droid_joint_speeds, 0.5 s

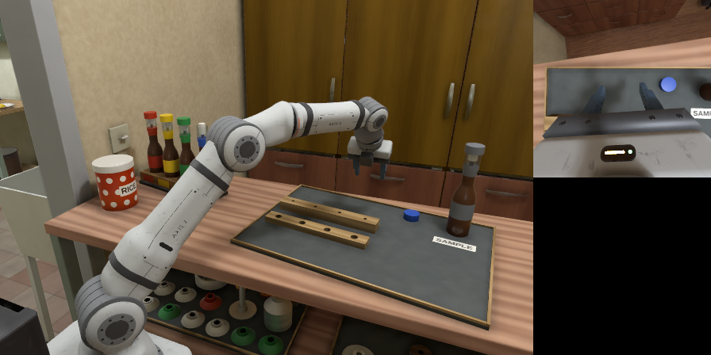R joints 35 39 55 18 62 -37, 706 -378 1263, 49 -1 -87, -5 -100 -1, 62. Torso joints 590. Base. Camera -334 -500 1662, 85 37 -38, 39 -92 -1

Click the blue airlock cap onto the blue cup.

[0.22, 0.52, -0.72, 0.02, 0.21, -0.04, 0.44, 0.000, 0.000, 0.000, 0.000]
